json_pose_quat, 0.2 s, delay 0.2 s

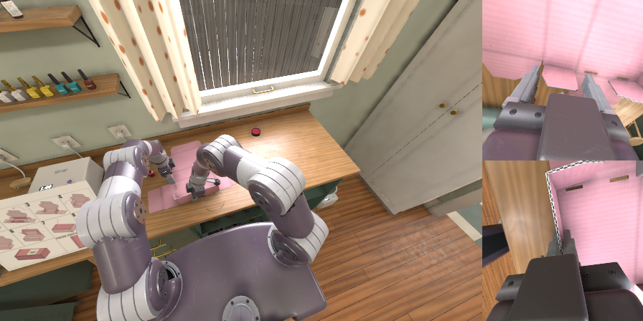R 406 94 24, -3 34 -94, 100 7 0, 7. L 559 191 37, 0 0 -100, -100 -8 0, 78. Base. Camera 9 -22 813, 55 -18 -81, -31 -95 0
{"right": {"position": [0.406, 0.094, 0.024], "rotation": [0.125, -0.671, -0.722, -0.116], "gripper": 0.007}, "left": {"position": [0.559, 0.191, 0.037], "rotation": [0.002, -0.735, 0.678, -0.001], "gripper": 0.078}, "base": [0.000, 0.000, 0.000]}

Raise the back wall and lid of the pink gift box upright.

{"right": {"position": [0.405, 0.093, 0.015], "rotation": [0.127, -0.669, -0.724, -0.113], "gripper": 0.005}, "left": {"position": [0.557, 0.189, 0.037]}}
